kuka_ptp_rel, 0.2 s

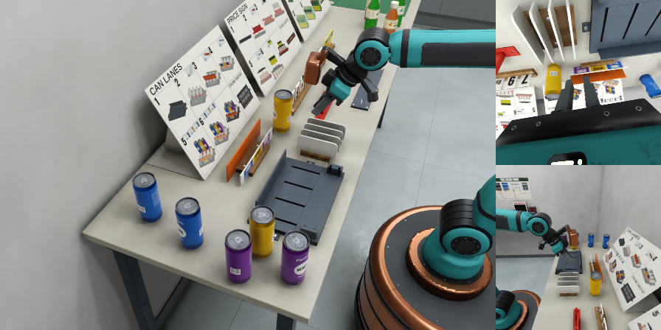R joints 18 -22 121 2 50 -3, 522 -142 173, 49 -13 -86, 26 97 0, 20. Camera 695 858 861, 2 -74 -67, -100 -2 -1

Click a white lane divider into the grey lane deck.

PTP_REL {A1 -1.74, A2 -1.78, A3 6.69, A4 -5.60, A5 -11.70, A6 8.37}
